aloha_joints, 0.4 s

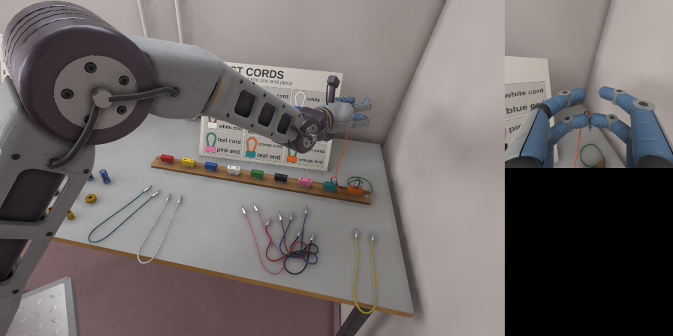R joints -10 36 91 -10 -27 83, 1149 164 255, 95 25 -19, 29 -92 26, 18, tips 18 -11 142, 18 23 146, -18 10 131, -18 -8 131. Torso joints 300. Camera 601 -259 622, 38 63 -67, 87 -49 3
[-0.169, 0.632, 1.594, -0.180, -0.475, 1.448, 0.14, 0.018, -0.011, 0.142, 0.018, 0.023, 0.146, -0.018, 0.010, 0.131, -0.018, -0.008, 0.131, 0.300]

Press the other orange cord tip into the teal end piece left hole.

[-0.145, 0.826, 1.684, -0.213, -0.990, 1.625, 0.14, 0.018, -0.010, 0.141, 0.018, 0.022, 0.145, -0.018, -0.020, 0.106, -0.018, 0.021, 0.106, 0.300]
